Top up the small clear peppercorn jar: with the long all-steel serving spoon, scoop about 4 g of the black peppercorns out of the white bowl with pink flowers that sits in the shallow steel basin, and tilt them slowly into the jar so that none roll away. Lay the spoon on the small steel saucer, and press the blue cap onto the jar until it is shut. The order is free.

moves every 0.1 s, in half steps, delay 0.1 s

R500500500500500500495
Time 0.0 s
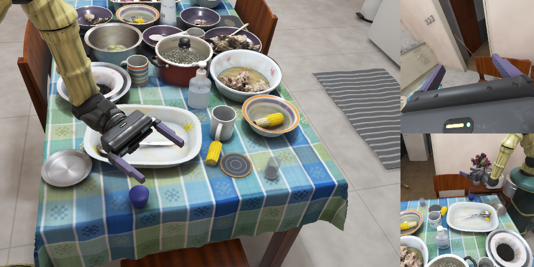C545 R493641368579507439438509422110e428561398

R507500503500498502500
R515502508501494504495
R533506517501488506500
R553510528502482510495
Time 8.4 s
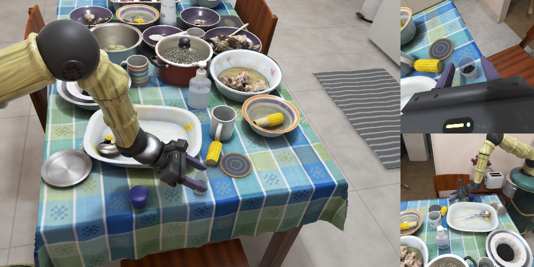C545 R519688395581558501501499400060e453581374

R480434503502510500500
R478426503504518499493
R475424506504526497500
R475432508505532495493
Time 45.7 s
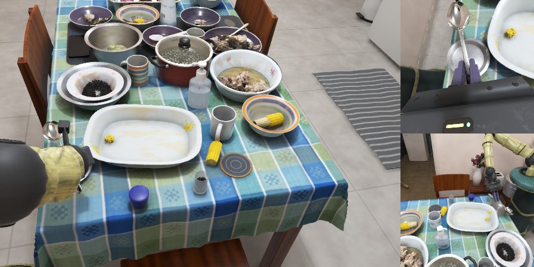C545 R426685399468573560586496551012e450585310

R500508500
R500520500500500502500
R500536500502500502500
R500544500502500502500
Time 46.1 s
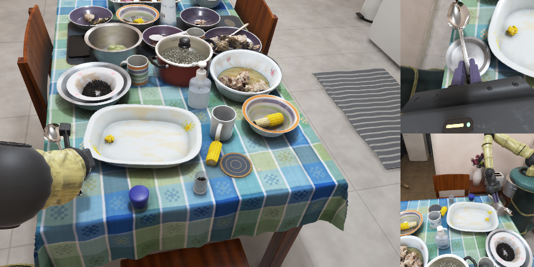C545 R426688399468573560586497551012e451587311

R500542500502500502500
R500532500
R500520498
R500510500
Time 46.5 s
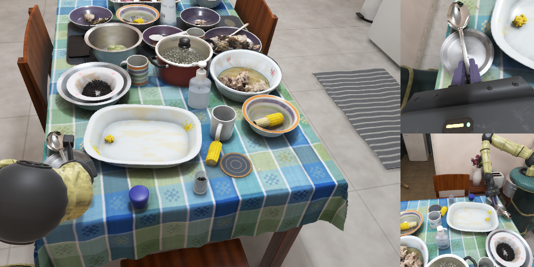C545 R426697399467572561586497551012e454596311

hold
R500502500500502500516
hold
hold
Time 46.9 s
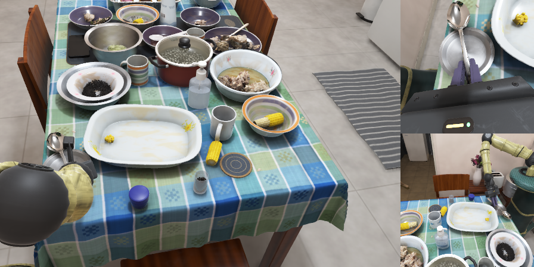C545 R426697399467572561586496550024e454597311

hold
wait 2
R500492498
R501482496500500500506
R505468493e487476480
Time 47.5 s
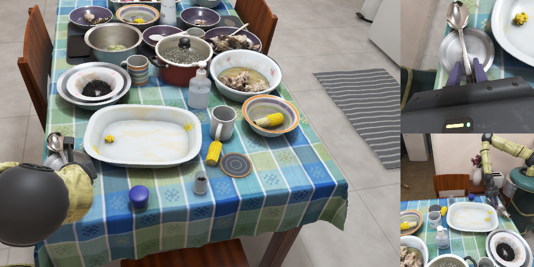C545 R426697399467572561586496550028e454597311

R509456493500502500516e480468475
R517444489500510500500e471458468
R528436487500518500525
R540436484500526502500
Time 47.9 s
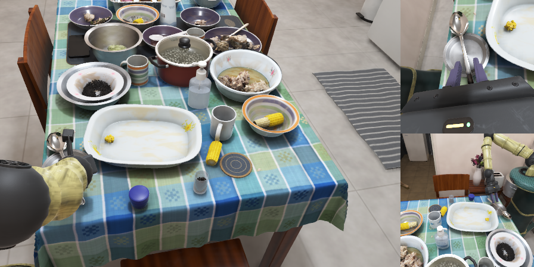C545 R429688397470572562588496547028e449590306

R548442482500532502523
R556454481500536502500
R556468481500538502508
R558482481500540500500
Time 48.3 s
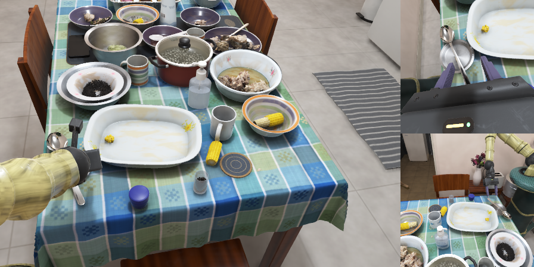C545 R439675393484572567597498526061e440579298

R558492481500538500508
R558498481500538500500
R559500479500538502500
R557504477500538502500
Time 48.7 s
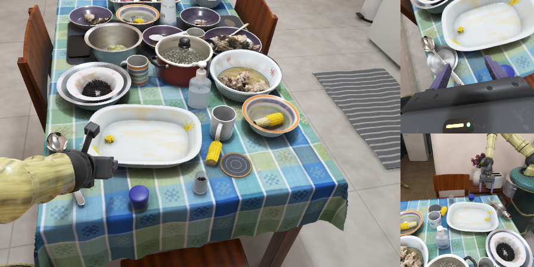C545 R452673389504572569600498496077e436574296

R557508477500540500500
R557516479500540500500
R555526479500538500500
R549530478500534500500e519512517
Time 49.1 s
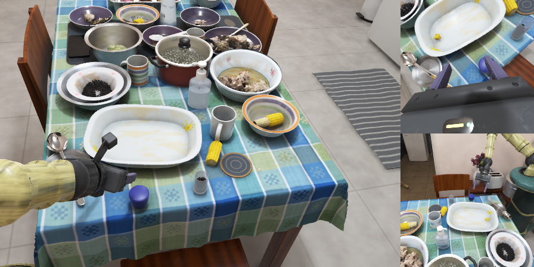C545 R464675384524572565594499467077e436574296

R544528481498528500500e519512517
R530520487498520500500e514512512
R517514491500514500500e509508509
R507506495
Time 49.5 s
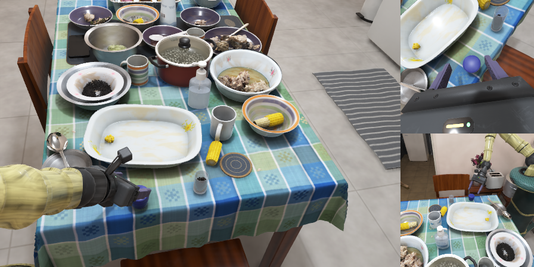C545 R474681380537572558585499448077e439577299

hold
R500500500
hold
R500500502500500500497
R500506502
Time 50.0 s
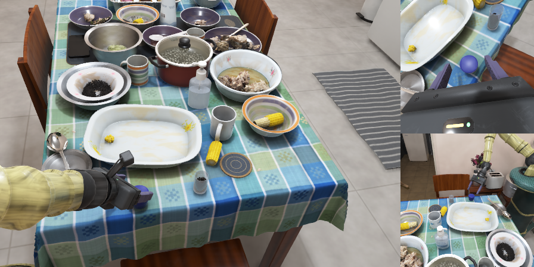C545 R475682380538572558584499445077e440578300

R503514504
R505526509
R506536513
R506542513
